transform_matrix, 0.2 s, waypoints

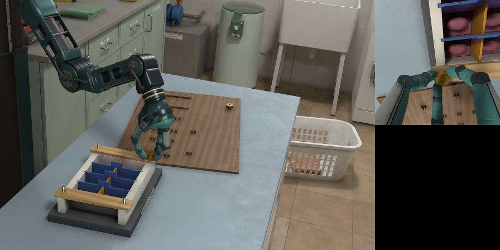R 631 3 87, 0 -1 -100, -98 18 0, 22, tips 0 -12 153, 24 14 153, -16 9 152. Base. Camera 1448 -982 800, -53 73 -44, 79 61 8
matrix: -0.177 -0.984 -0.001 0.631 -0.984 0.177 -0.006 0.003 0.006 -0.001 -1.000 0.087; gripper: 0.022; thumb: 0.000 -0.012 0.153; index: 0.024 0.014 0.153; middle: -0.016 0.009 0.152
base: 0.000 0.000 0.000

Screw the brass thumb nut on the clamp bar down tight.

matrix: -0.333 -0.943 -0.002 0.630 -0.943 0.333 -0.002 0.003 0.003 0.001 -1.000 0.086; gripper: 0.002; thumb: 0.000 0.009 0.140; index: -0.005 -0.003 0.136; middle: 0.009 -0.005 0.136
base: 0.000 0.000 -0.001
